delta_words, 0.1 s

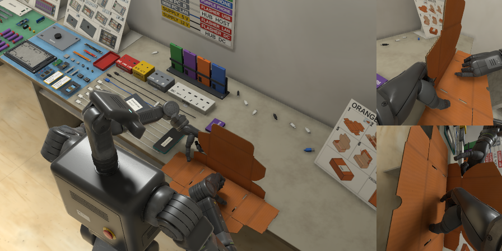R 73 1502 1043, 56 83 9, -24 6 97, 47, tips 15 6 125, 12 91 125, 6 44 67, -10 41 60, -22 40 54. L -1 1460 1187, 6 71 -70, -100 0 -9, 51, tips 15 -2 125, 16 -92 125, 6 -43 75, -10 -40 66, -22 -39 60. Base. Camera 2299, -2 73 68, 100 3 0

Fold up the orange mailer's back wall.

R right 7 down 12 near 4 ccw 2 tipright 9 open 4t500496499i504501500m500500507r500499505l501500503 L left 9 down 2 near 11 tipaway 2 cw 2 close 3t499500500i501505500m500499499r500500500l500500500 B500500500
